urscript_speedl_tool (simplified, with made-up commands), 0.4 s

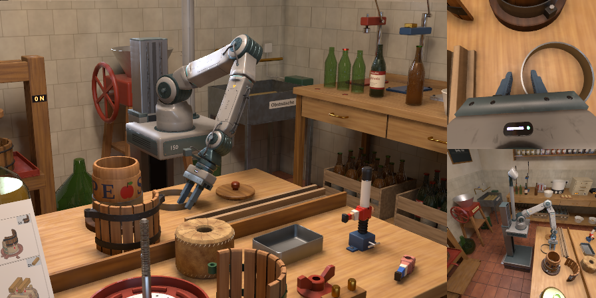R -122 660 1680, -49 80 -34, -57 0 82, 39. Base. Camera 681, 0 27 96, 100 0 0

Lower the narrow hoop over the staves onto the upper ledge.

speedl(in_tool([0.001, 0.000, 0.001, 0.00, 0.00, 0.00]), a=5)
rq_move(255)
set_base([0.000, 0.000, 0.000])
